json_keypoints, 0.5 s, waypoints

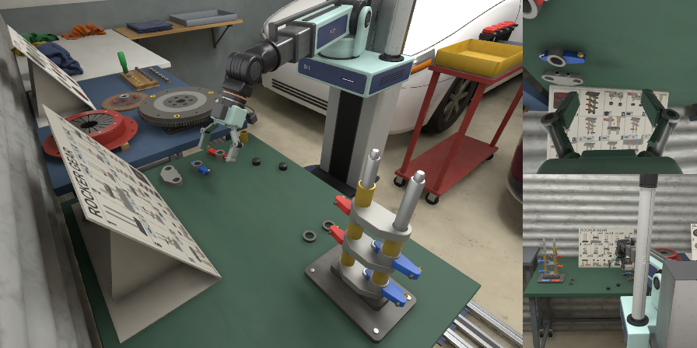R 735 182 851, 54 12 -83, -22 98 0, 92. Camera 1031 759 1264, -49 -63 -60, -78 62 -2
{"arm": {"points": [670.2, 166.9, 950.9, 747.3, 127.3, 850.9, 723.1, 236.3, 851.4]}}

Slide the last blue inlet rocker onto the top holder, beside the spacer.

{"arm": {"points": [677.4, 91.4, 903.8, 755.1, 43.5, 807.9, 743.8, 154.6, 808.3]}}
